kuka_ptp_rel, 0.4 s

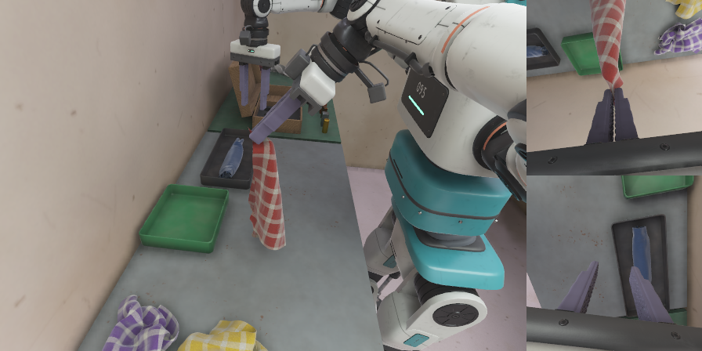R joints 121 34 -115 82 116 -88 -30, 518 -212 283, 0 0 -100, 95 -31 0, 50. L joints 132 46 -101 126 -91 77 -100, 462 138 367, 60 -9 -79, 5 100 -7, 4. Torso joints 388. Base. Camera 409 623 624, 7 -81 -58, -99 -11 4

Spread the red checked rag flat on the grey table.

L: PTP_REL {A1 0.50, A2 -5.08, A3 -0.06, A4 -1.98, A5 -5.55, A6 -3.88, A7 5.46}
L: GRIP(5.3)
